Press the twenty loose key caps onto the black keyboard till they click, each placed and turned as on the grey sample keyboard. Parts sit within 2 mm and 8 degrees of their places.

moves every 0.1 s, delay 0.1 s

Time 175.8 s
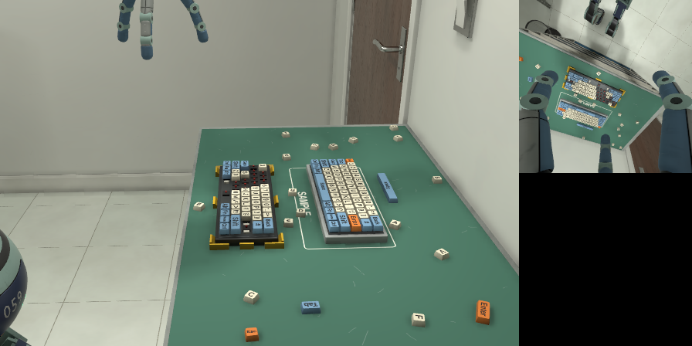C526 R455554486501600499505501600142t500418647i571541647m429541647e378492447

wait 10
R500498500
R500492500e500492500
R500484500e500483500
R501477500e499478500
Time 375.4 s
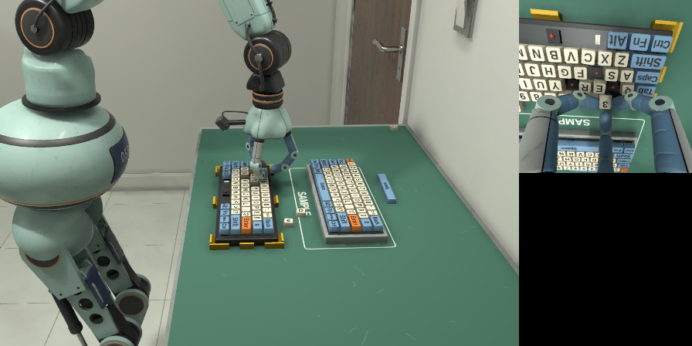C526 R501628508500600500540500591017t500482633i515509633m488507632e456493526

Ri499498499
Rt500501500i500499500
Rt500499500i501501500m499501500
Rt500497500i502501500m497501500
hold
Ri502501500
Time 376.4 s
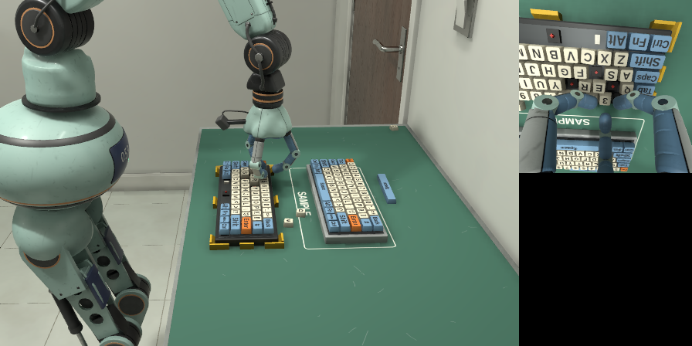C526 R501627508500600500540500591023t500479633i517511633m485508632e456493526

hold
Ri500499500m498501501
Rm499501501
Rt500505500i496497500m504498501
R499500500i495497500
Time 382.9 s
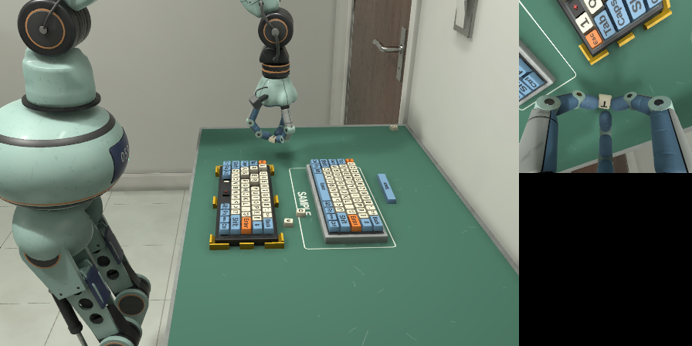C526 R506622539500600501455499589017t500481633i514509633m488507632e455489543

R488500440499535501500
R489502439499535501500
R489504442499534500500
R490507451499529500500
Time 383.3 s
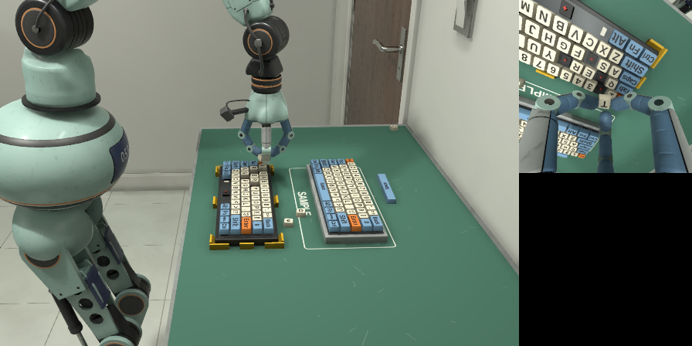C526 R500622512500600501508499600017t500481633i514509633m488507632e453489529

R493509464499521501500
R497506481499511501500
hold
R500500500
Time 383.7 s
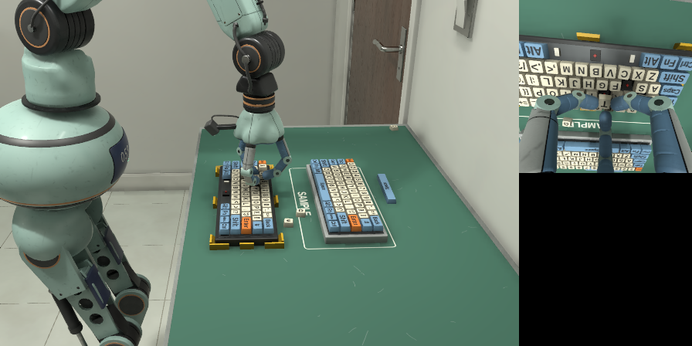C526 R497625496500600500540500592017t500481633i514509633m488507632e453492520

hold
hold
R500501501500497499500
R499502502500494499500
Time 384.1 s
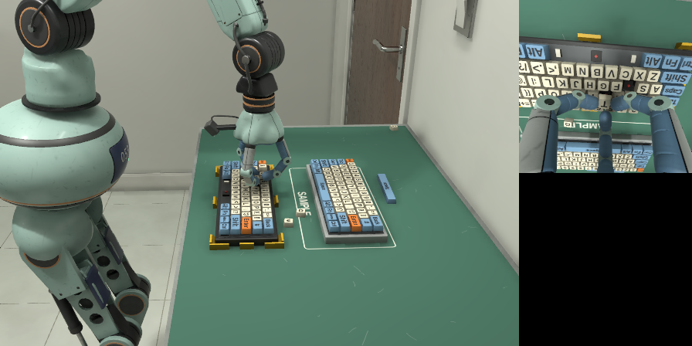C526 R497625495500600500540500592017t500481633i514509633m488507632e453492520

R499504501
R499506501
R500505500
hold
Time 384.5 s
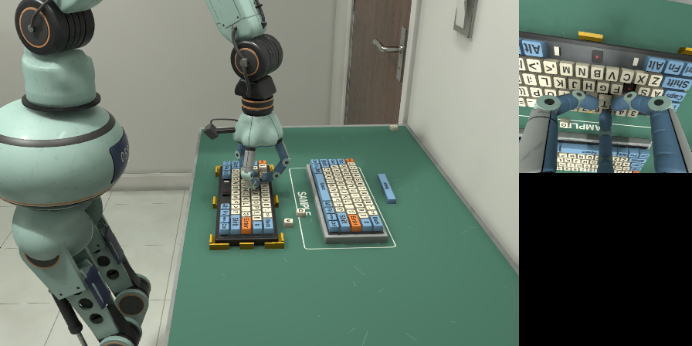C526 R497627496501600500535500594017t500481633i514509633m488507632e453493520

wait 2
Rt500501500i500499500
Rt500499500i501501500m499501500
Rt500497500i503502500m497502500
hold
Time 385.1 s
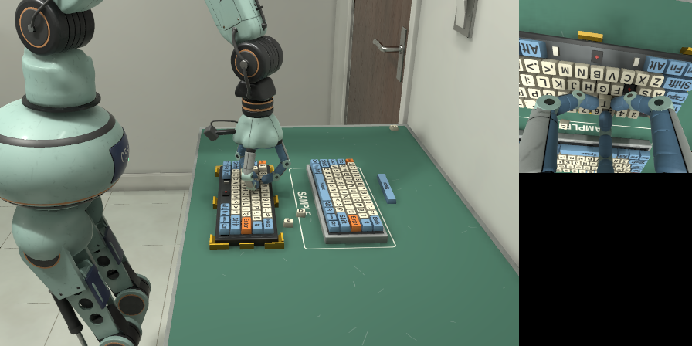C526 R497628496501600500535500594017t500481633i514509633m488507632e453493519

Ri502501500m498501500
hold
R500498500t500499500
R500497500
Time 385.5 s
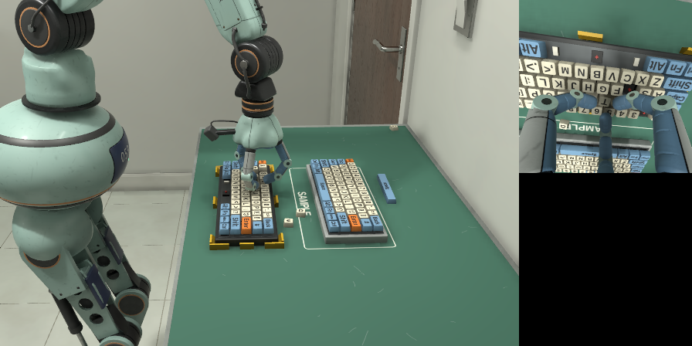C526 R497628496501600500535500594023t500478633i516510633m485509632e453493519

R500497500t500501500i501500500m498501500
Rt500502500
hold
hold
R499500500t500505500i496497500m504498501
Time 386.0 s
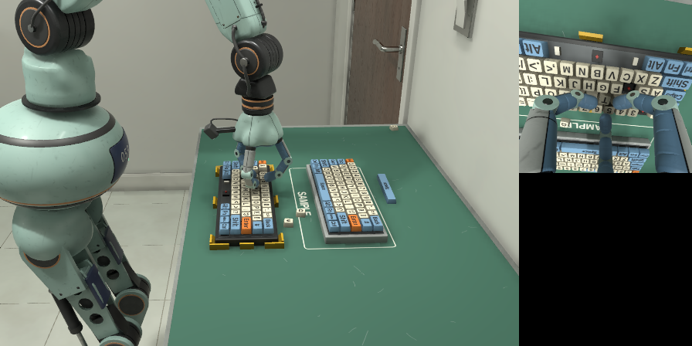C526 R497627496501600500535500594024t500480633i517510633m484510632e453492520

R498500499t500505500
R497500498t500505500i495497500m504497500
R497500499t500504500i495497500m505497500
R497500499t500504500i495497500m505497500
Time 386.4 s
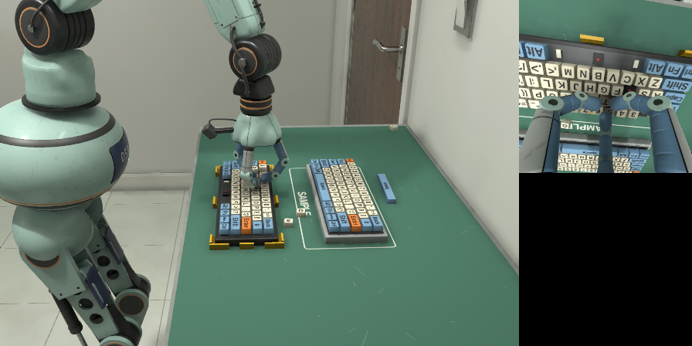C526 R496627495501600500535500594013t500485633i513507633m488507633e453492519

R498500499t500504500i495497500m505497500
R499500499t500505500i495497500m505497500
R499500499t500505500i495497500m505497500
R499502499t500505500
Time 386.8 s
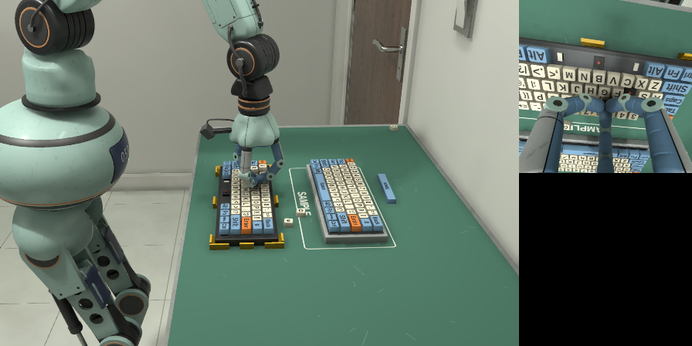C526 R495627495501600500535500594001t500490633i507504633m493504633e452492519

R500503500t500501499i498499498m502499498
R500502500t500503498i495497496m505497496
R500502500500499500500
R500502500500496500500
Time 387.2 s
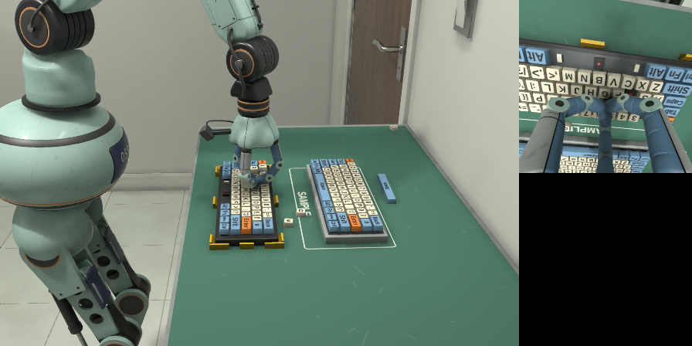C526 R495627495501600500535500594000t500492633i507503634m493503634e452492519

R500502500500493500500
R500502500500491500500
R500502500500491500500
hold
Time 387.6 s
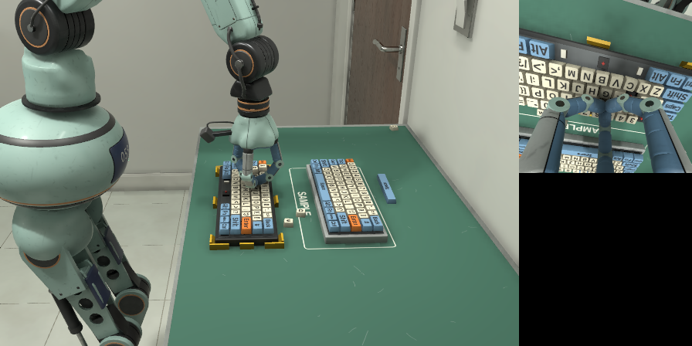C526 R495627495501600500525500597000t500492633i507503633m493503633e452492519

hold
hold
hold
R500507500
R500510500
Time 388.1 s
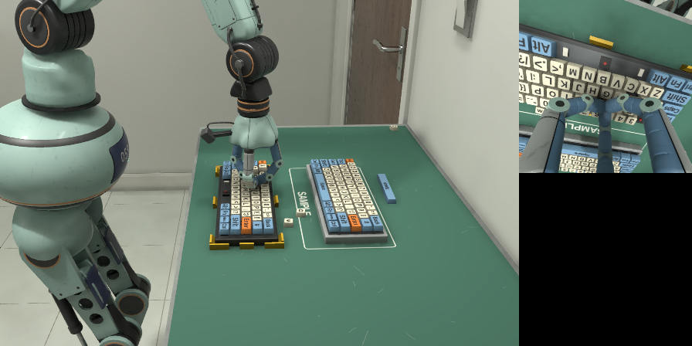C526 R495627495501600500522500598000t500492633i507503633m493503633e452492519

R500510500t500504498i493497496m507497496
Rt500506497i490495494m510495494
Rt500507496i488494493m512494493
hold
R500507499500500501500i489494494m511495494
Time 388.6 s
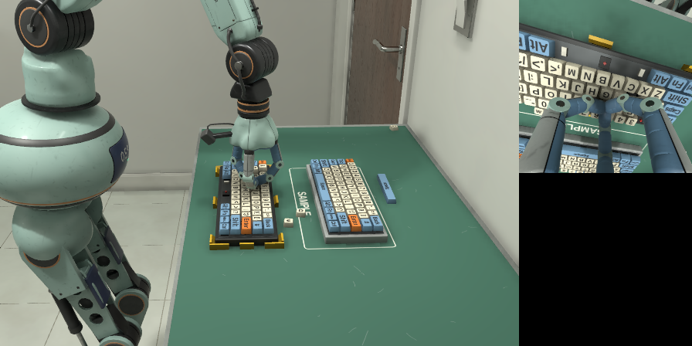C526 R495628495501600500522500598000t500493631i506503632m494503632e453493519

R502498499500502501500t500499502i498499500m502499500
R505488499500506502500t500481509i515509508m485509508
R513485498500516503500t500471510i528516510m472516510
R521488498500525505500t500471508i527516508m473516508
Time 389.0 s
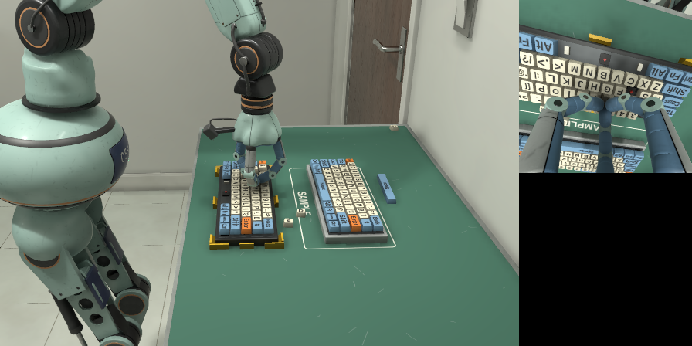C526 R496625495499600500529500596014t500483637i512507637m488507637e452492519

R529492497500535507500i518511504m482511504
R535493495501542507500
R538494495502546508500
R539494495504548508500
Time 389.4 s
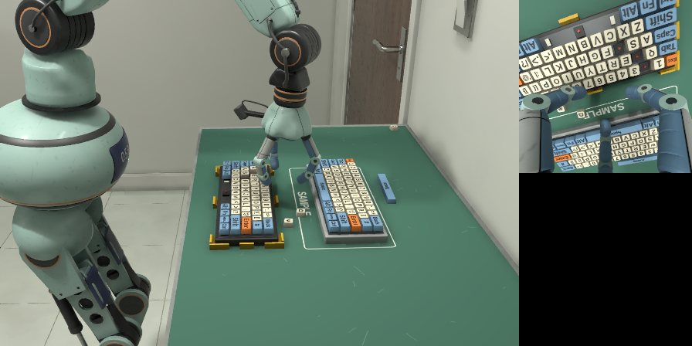C526 R510621493490599504576505565064t500460643i535520643m465520643e458498519

R539495495505548506500t500499500
R539496494506549505500
R538496493508549504500
R537497493509548503500
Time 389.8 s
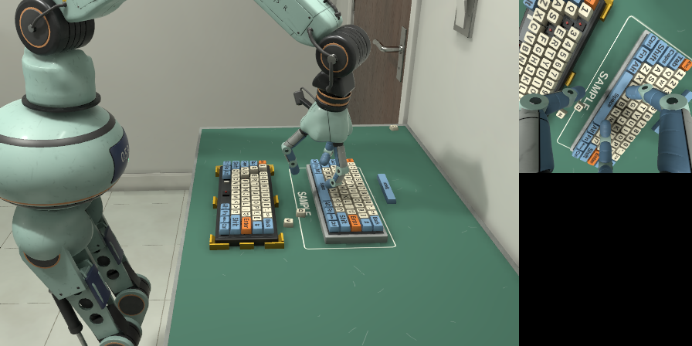C526 R527619491489597521599512498066t500459643i535521643m465520643e466512513

R537497494509548501500
R537498494508548499500
R537498494508548498500
R538499494508550496500
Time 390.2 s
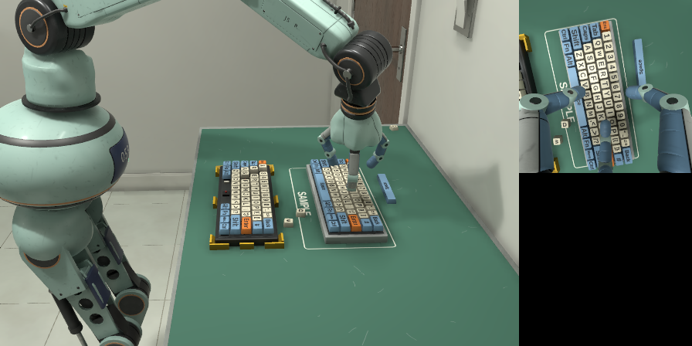C526 R544617489508593535573518434066t500459643i535521643m465520643e469523507

R538499494507550494500
R537499495506549493500
R536500496505549492500
R535502496504548492500
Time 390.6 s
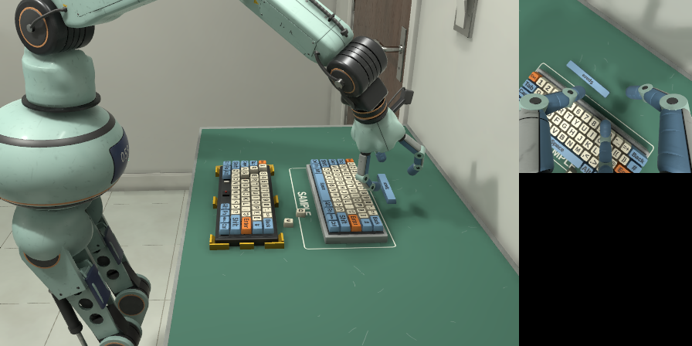C526 R561617487540588527511524404066t500459643i535521643m465520643e469522507

R529505497502539493500
R521507498500529495500
R512504499499516497500
hold
